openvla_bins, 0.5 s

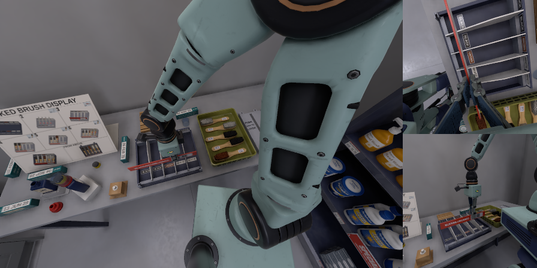R -111 96 611, -1 52 85, -27 -82 50, 3. Base. Camera 696, 0 -53 -85

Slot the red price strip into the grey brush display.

139 169 140 128 128 128 0 128 128 128
